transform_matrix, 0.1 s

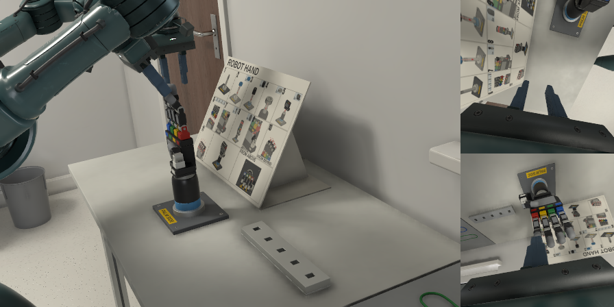R 422 -102 304, 50 -8 -86, 17 99 0, 0. L 573 136 254, 1 0 -100, -99 17 -1, 34. Base. Camera -57 -1090 567, 50 79 -36, 82 -56 -10
right matrix: -0.849 0.169 0.500 0.422 0.147 0.986 -0.084 -0.102 -0.507 0.002 -0.862 0.304; gripper: 0.000
left matrix: -0.167 -0.986 0.005 0.573 -0.986 0.167 0.000 0.136 -0.001 -0.005 -1.000 0.254; gripper: 0.034
base: 0.000 0.000 0.000

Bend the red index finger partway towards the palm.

right matrix: -0.851 0.168 0.497 0.400 0.146 0.986 -0.082 -0.097 -0.504 0.003 -0.864 0.287
left matrix: -0.167 -0.986 0.005 0.573 -0.986 0.167 0.000 0.136 -0.001 -0.005 -1.000 0.255
